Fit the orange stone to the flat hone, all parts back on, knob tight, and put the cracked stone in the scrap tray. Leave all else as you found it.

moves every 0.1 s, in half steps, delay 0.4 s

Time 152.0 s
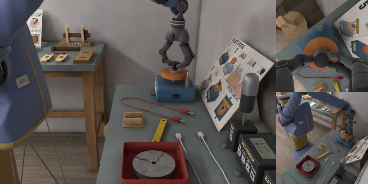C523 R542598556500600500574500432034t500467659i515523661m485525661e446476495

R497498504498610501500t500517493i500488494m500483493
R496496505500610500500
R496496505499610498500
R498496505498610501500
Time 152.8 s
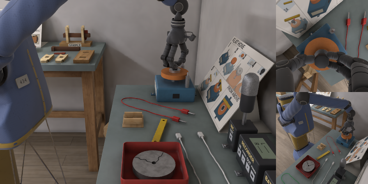C523 R542599556500600501427501432030t500471659i515522660m485525660e461488479

R501496506498602501500e526534498
R501496506498602501500
R501496506500602500500
R503496505500600500500
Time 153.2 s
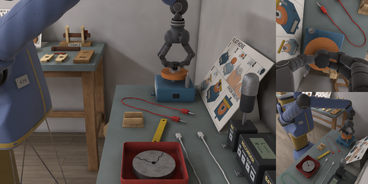C523 R542599556500600501400500498030t500471659i515522660m485525661e466495475

R503496505498600501500e520530503
R503496505498602501500
R505496504498602501500
R505496504500600500500e513522504
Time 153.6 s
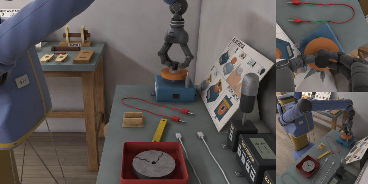C523 R542599556500600501427500568030t500471659i515522660m485526661e472502471

R504496503500598500500e505510506
R505496502500592500500e497494513
R505496502498580501500e485476519
R506496499500572500500e479464520
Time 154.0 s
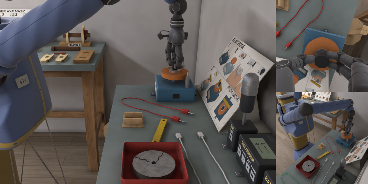C523 R542599556500600500494500600030t500471659i515522660m485525661e476508470

R506496499500568500500e473460518
R505496497500566500500e474462520
R504496498500566500500e477468516
R503496496502554499500e488484508
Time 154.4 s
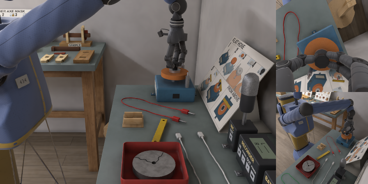C523 R542599557500600500556500583030t500471659i515521660m485525661e475506471

R504496495502530499500
R504496494i500490495m500482491
hold
hold
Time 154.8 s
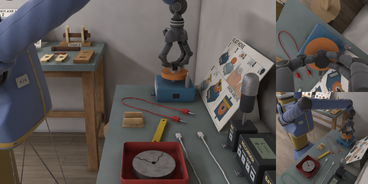C523 R542599557500600499588500547029t500471659i515520660m485525661e469498475

hold
Rt500509496i500495498m500490496
R504494494t500501500i500499500m500499500
R502492495t500499500i500501500m500501500
R502488495t500498500i500503500m500502500
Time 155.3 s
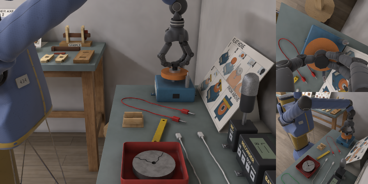C523 R542599557500600500593500536029t500471659i515519660m485525661e468497475

R502474495t500497499i500503499m500504499e487484509
R499458494t500497499i500507499m500505500e478472509
R490454476501490497500i500508499m500503500e477470481
R483464453501478493500t500501500i500506500e474470441
R480478430503466485500t500503500e468472397
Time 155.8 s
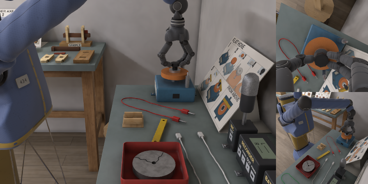C523 R542598556500600500594500535035t500467660i515523661m485526661e468497475

R475488421506460477500m500500499e461474367
R472494415505454466500e450478353
R470496414501448457500e437480350
R470500419495444455500e433484364
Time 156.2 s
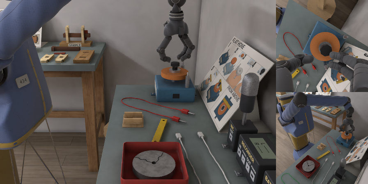C523 R541590549504600501589496544042t500466659i515530660m485530661e462490470

R472502420488442454500e433488382
R473508422480442456500e437492398
R472512420472442463500e441494416
R475514421463442472500e448496432
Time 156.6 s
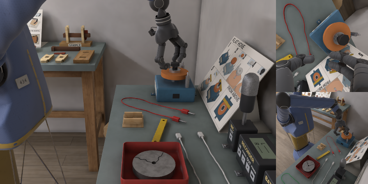C523 R535589531529595509563474573039t500468659i515530660m485530660e451484439

R475516421457440482500e454498445
R478518421454440494500e463498458
R478522421452440507500e471498470
R479524423454442519500e487508475
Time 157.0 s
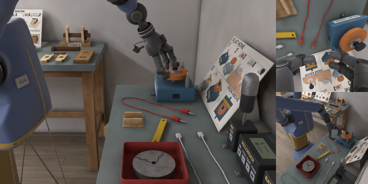C523 R530591513552584513517476596039t500468659i515530660m485530660e437481417

R481526427458442528500e503518476
R483530428465442533500e521538467
R482534426471442540500e527536477
R483538423476442541500e531540482
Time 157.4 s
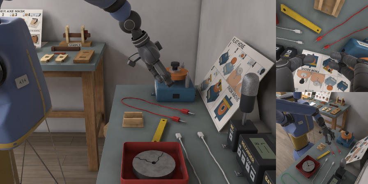C523 R526596495549587508471508595039t500468659i515530660m485530660e427480407

R482540421482440540500e533542481
R480548421489444535500e534552469
R481554422493450526500e526556460
R483554437497462515500
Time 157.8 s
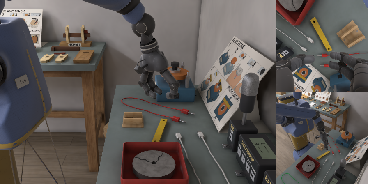C523 R521604478524597502430516570039t500468659i515530660m485530660e429486401

R488544463497476508500
R493528486497488504500
R497512499498496501500
hold
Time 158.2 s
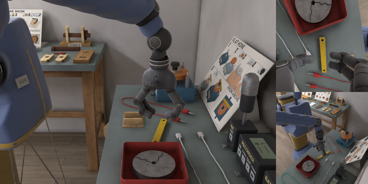C523 R517614463503600501408503539039t500468659i515530660m485530660e434496394

hold
hold
hold
hold
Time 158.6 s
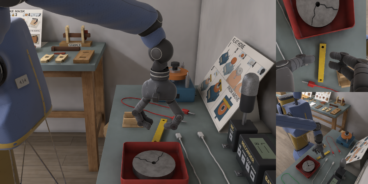C523 R516621458500600500404500527039t500468659i515530660m485530660e436500392

hold
hold
R499496503
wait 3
R495516503e512528485
R493536504e522552473
R496548502e525552478
R499548503
R497538504
R496526502
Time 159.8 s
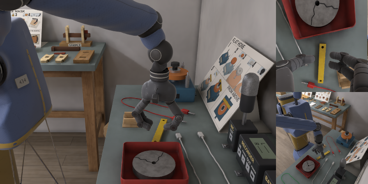C523 R516623458500600500404500527039t500468659i515530660m485530660e437501391

R496514502
R498502501499500498500
Ri500500501m500500501
hold
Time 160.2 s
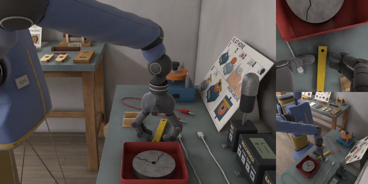C523 R516633458500600500404500527039t500468659i515530660m485530660e441509388

hold
Rt500505500i500495501m500496501
R500502500500498500500
Rm500495500
R500502500t500503500i500495500m500495500
Ri500495500m500495500
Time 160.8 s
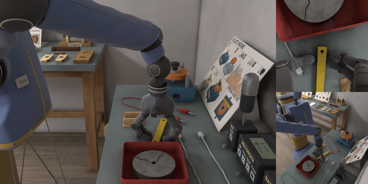C523 R515634458500600500404500527039t500468659i515530660m485530660e442510387

R498502501500502500500t500502500
Rt500503501i500496501m500496501
R498500501t500503501i500496501m500496501
Rt500504501i500496501m500496501
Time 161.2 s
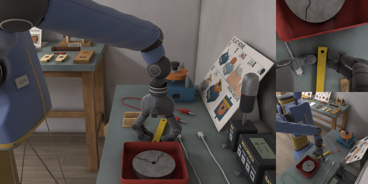C523 R515634458500600500404500527030t500473658i515525660m485525659e442510387

Rt500499500i500495500m500501500
Rt500505497i500496498m500496498
Rt500510494i500492495m500492495
Rt500516492i500489494m500488494
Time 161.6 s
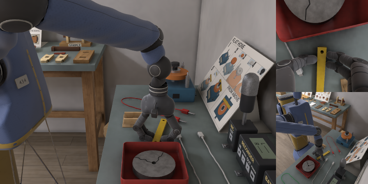C523 R515634458500600500404500527022t500475659i515520660m485520660e441511387

R499498503t500514493
R499480503t500514493i500489495m500488495
R500460504
R504434516499498498500e488468515
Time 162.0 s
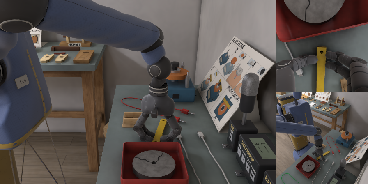C523 R515634457500600500404500527020t500477658i515518659m485519659e442511387

R508418529500496500500e492458529
R518414549500496500500e504458543
R526422563500494500500e516464553
R531432574500492500500e524470560
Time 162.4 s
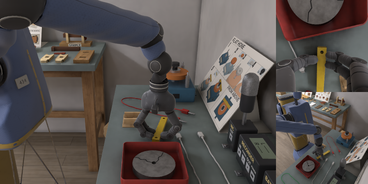C523 R516629458500600500404500527018t500478657i515518659m485519659e440509387

R534436579502492499500e528472564
R533442582503492501500e530476568
R533446586503492501500e532480571
R537454589502492499500e533484573
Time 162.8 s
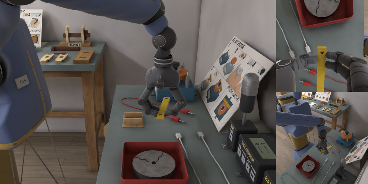C523 R520612469500600500403500523018t500478657i515518659m485519659e440499397

R537456591502492499500e534486575
R537460591502492499500e533490578
R538464593502492499500e532492580
R539468594504490498500e533496582
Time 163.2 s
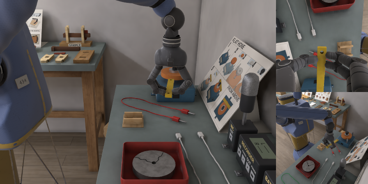C523 R528600486499600501402499517018t500478657i515518659m485519659e446493412

R537470595504490498500
R537476594502492499500
R540482596501494497500
R540492596501494497500
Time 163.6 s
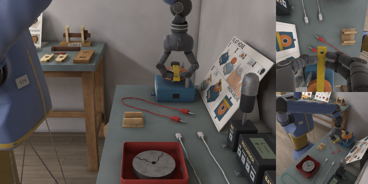C523 R537592506499600502401499511018t500478657i515518659m485519659e453489431

R537500595502494499500
R533518582502494499500e530526577
R526534568e529532557
R516538539501498497500e526532525
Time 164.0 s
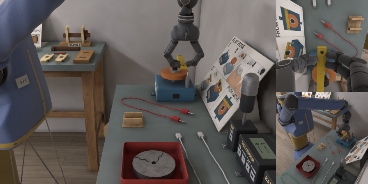C523 R546588526500600503400500505018t500478657i515518659m485519659e460489451

R505534515e520526499
R498518501e511516490
R496504500502500499500e505508493
hold
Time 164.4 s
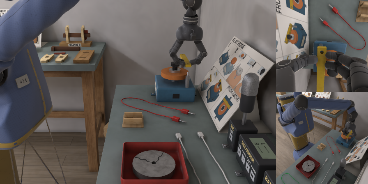C523 R553593543499600503400499502018t500478657i515518659m485519659e466494469

hold
hold
Rt500514494i500489496m500487494
hold
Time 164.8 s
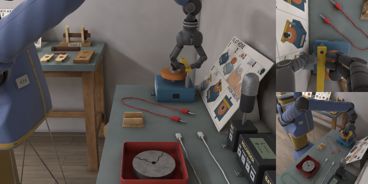C523 R553597543500600504400500501018t500478657i515518659m485519659e468497469

hold
hold
R498494501496502500500
R500492500493502499500
R499496503493502499500
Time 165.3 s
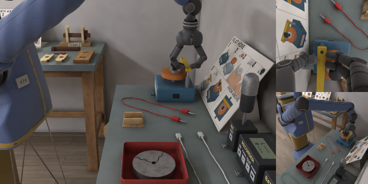C523 R553597543500600504400500501018t500478658i515518659m485519660e468496469

R498502501
R499506503498500501500
R499506503
R497506504
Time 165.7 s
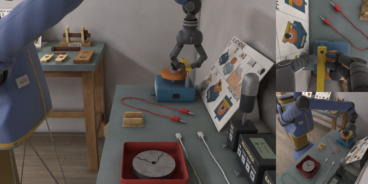C523 R553597543500600500400500502018t500478658i515518660m485519660e467496471

R496508502502500499500
R498510501504500498500
R498512501506500499500
R498516501507500501500
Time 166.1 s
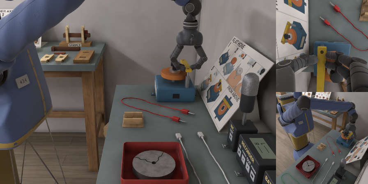C523 R554598543500600499400500503018t500478658i515518660m485519660e468496474

R498520501507500501500
hold
Rm500487492
hold
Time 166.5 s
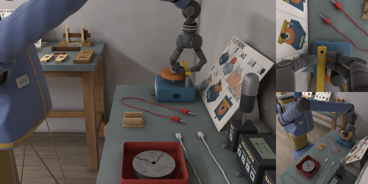C523 R553601543500600502400500502018t500478658i515518660m485519660e469498470

R498500501
R498500501
hold
hold
Rt500507497i500494498m500493497
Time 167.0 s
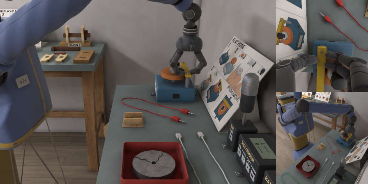C523 R553604543500600504400500502018t500478658i515518659m485518659e470500467

R498498501t500500501i500499500m500499500
R498496501t500498500i500501500m500501500
R498490501t500497500i500503500m500503500
R499476503t500497499i500504499m500503499
R497458504t500492501i500509499m500509499
R494442501499500498500t500487503i500517504m500516504
R488430499500498496500t500485512i500523518m500523518
R477422494503492487500t500477517i500526518m500526518
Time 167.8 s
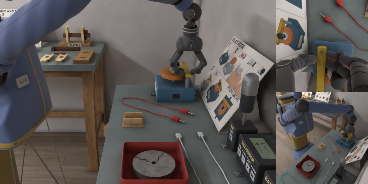C523 R553603543500600504400500502022t500476659i515519660m485520660e470500466

R462420488505484479500t500481514i500519513m500520513e449448436
R445420481506480472500i500510504
R435428479504478469500i500504501m500504501
R430438477503476467500
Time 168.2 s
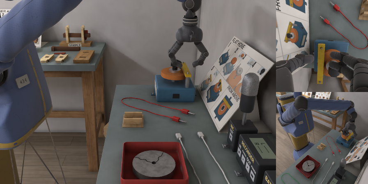C523 R553592543502600504400501502050t500463662i515536665m485535666e466494467

R428446478503476467500t500499499
R425452476502478468500
R420456476501482470500e425476415
R418460477500484473500e425478424
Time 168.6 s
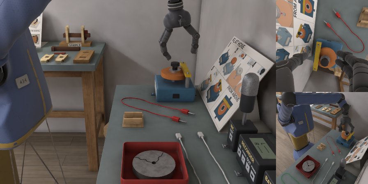C523 R542575539520597509403521488088t500444677i515554678m485555679e452482448

R423466477497484477500
R438476480498488483500
R458484488499492489500
R479492495
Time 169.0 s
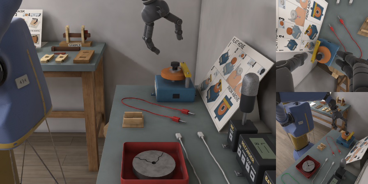C523 R527565533542589516414545474089t500444676i515555678m485555678e436475427

hold
R497498504
R497498504
hold
